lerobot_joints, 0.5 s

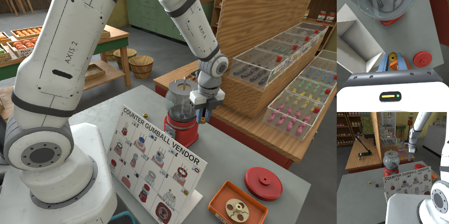R joints -6 28 115 1 37 -78, 534 54 273, 1 1 -100, 99 -11 0, 23. Torso joints 599. Base. Camera 191 -361 722, 34 70 -63, 91 -42 2
{"j1.pos": -6.3, "j2.pos": 27.7, "j3.pos": 114.6, "j4.pos": 0.5, "j5.pos": 37.3, "j6.pos": -77.6, "grip.pos": 21, "t1.pos": 599.2, "forward.pos": 0.0, "left.pos": 0.0, "turn_left.pos": 0.0}

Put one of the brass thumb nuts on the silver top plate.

{"j1.pos": -14.7, "j2.pos": 17.7, "j3.pos": 113.5, "j4.pos": 0.3, "j5.pos": 48.8, "j6.pos": -119.8, "grip.pos": 0, "t1.pos": 599.1, "forward.pos": 0.1, "left.pos": 0.0, "turn_left.pos": 0.0}
